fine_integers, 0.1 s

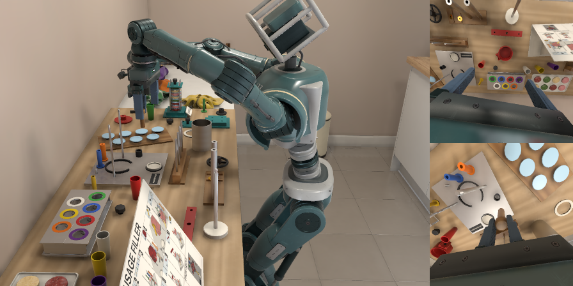R 584 -58 206, -1 -1 -100, -7 -100 1, 24. L 402 339 388, 0 0 -100, 0 100 0, 110. Base. Camera -23 1412 826, 19 -88 -43, -98 -21 1
58373,-5795,20571,31336,-1131,-114,2374,40180,33910,38766,-1,-31395,36,11000,0,0,0

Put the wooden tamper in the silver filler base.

58270,-5943,20633,31354,-1138,-81,37,40034,33763,38851,-5,-31409,10,11000,2414,1216,2
